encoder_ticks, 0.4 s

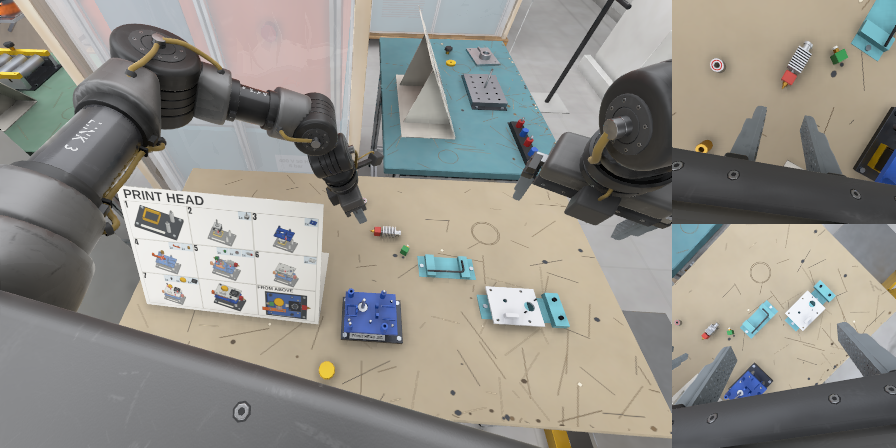R joints 139 19 -118 139 -71 10 42, 431 -219 1260, 35 -23 -91, -38 -92 8, 110. L joints 89 18 -117 89 -44 -4 -81, 574 75 979, 16 -30 -94, -88 -47 0, 38. Torso joints 889. Base. Head 14 55. Camera 120 18 1574, 55 14 -82, 25 -97 0
3630,2265,709,3630,1242,2165,2531,110,3060,2248,720,3059,1553,2007,1122,38,889,0,0,2048,2212,2675

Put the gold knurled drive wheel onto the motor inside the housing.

3629,2263,709,3630,1242,2164,2532,110,3030,2379,694,3000,1640,2034,1052,38,890,0,0,2048,2212,2675
